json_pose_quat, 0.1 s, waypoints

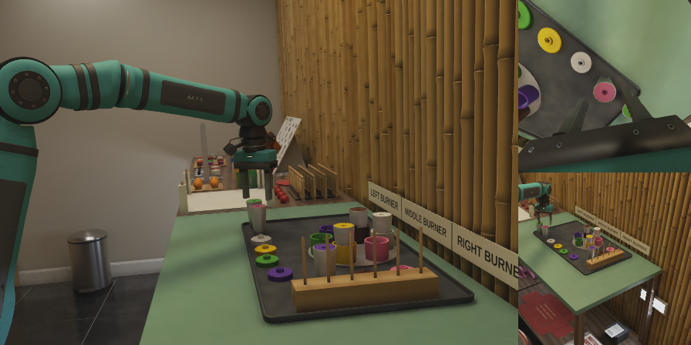R 491 573 915, 0 0 -100, -94 34 0, 63. Base. Camera 806 -617 1168, -25 96 -15, 97 24 -6
{"arm": {"position": [0.491, 0.573, 0.915], "rotation": [0.001, 0.575, -0.818, 0.000], "gripper": 0.063}, "base": [0.000, 0.000, 0.000]}

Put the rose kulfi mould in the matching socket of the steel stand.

{"arm": {"position": [0.492, 0.574, 0.882], "rotation": [0.000, 0.575, -0.818, 0.002]}}
